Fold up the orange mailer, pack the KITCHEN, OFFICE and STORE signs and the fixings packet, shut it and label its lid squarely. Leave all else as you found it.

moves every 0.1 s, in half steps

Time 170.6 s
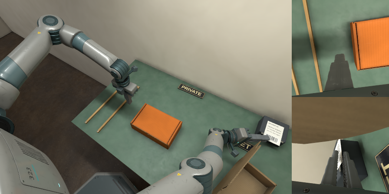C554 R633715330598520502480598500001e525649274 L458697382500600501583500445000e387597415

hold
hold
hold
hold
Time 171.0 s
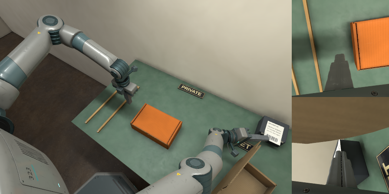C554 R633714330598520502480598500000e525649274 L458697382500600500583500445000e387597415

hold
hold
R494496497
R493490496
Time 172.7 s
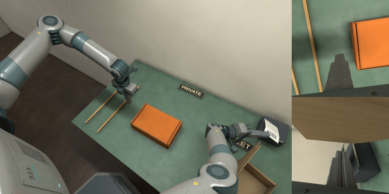C554 R627701329598521502479598500000e536634265 L458697382500600500583500445000e387597415

R458472508499488501500 L530504476
R424466515497480503500 L552510460
R396470520497472503500e529452456 L567512453499500499500
R379478523496464502500e526460453 L568512451
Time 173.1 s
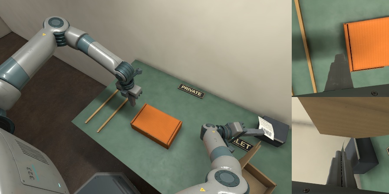C554 R618697332597522510478597497000e540628259 L465699377500600500583500445000e395599412

R370486525496458502500e523480445 L559510459
R365492524494454500500e519492439 L537506471
R362492524494452500500
R362492521494448500500e515500435 L507500493
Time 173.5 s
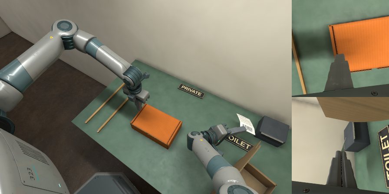C554 R597696336592524532479597489000e544624249 L473700372500600500583500445000e403601409

R362494519496446499500e512508430
R361494514496444499500e510508429
R361494514497442497500e507516423
R359496513497440494500e505514429
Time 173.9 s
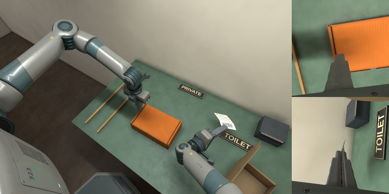C554 R576695338579525556484597480000e546625238 L473700372500600500583499445000e403601409

R359500513498440493500e502516435
R361502514500438492500e498524436
R361506514500440492500
R361506514502440491500
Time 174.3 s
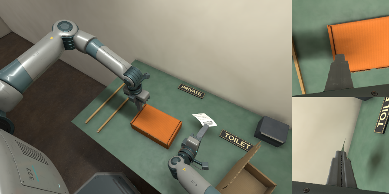C554 R555695341558523578494597476000e546628228 L473700372500600500583499445000e403601409

R359504516502442491500 L497498500
R361504517502444491500e493526469
R359500519504446490500e492526479
R361496517505448491500e492524490
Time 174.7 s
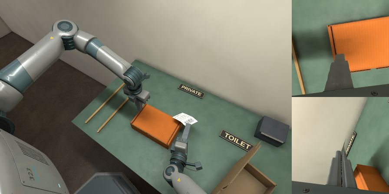C554 R533696344533520592506597477000e545631223 L473700372500600500583499445000e403601409

R362494519507452490500e495518509
R362496519505456491500e496516523
R365500518507460493500e493522532
R380508516505466494500e490526534
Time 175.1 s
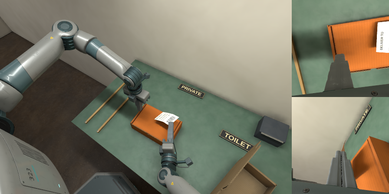C554 R512696347510516598516597483000e544634225 L473700372500600500583499445000e403601409

R404514511504474496500e490526532
R437512508503484497500e493520523
Re495512514
R486502501501496499500
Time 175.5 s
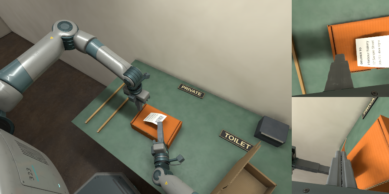C554 R500698349499514599520597486000e543638229 L473700372500600500583499445000e403601409

hold
hold
hold
R497512500
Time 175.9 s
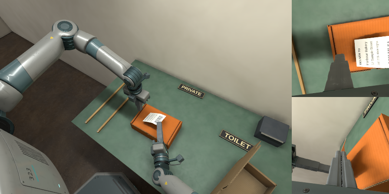C554 R499698349498514599520597487000e543638229 L473700372500600500583499445000e403601409

R497524500
R499536499
R501538499e491522510 L503500494
R504538496e492520509 L530512479
